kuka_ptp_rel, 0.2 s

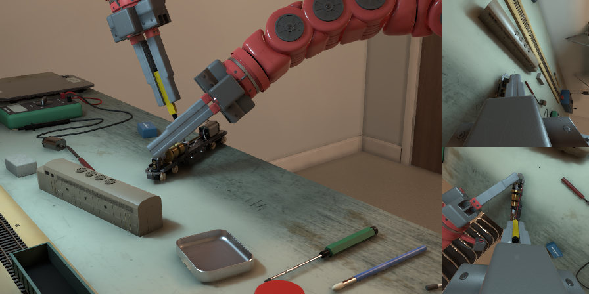R joints -14 20 23 7 34 -38 -51, 595 -259 948, -17 31 -94, 45 -82 -35, 10. L joints -26 9 -11 15 -49 -13 108, 655 -185 899, 79 -23 -57, 43 -45 78, 0. Torso joints 826. Camera 991 447 1140, -54 -78 -32, -82 58 -3

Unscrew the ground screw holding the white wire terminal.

R: PTP_REL {A1 2.56, A2 -0.48, A3 -0.23, A4 0.47, A5 3.53, A6 -0.27, A7 4.94}
R: GRIP(0.5)
L: PTP_REL {A1 0.01, A2 -0.01, A3 -0.03, A4 0.02, A5 0.03, A6 -0.02, A7 -0.11}
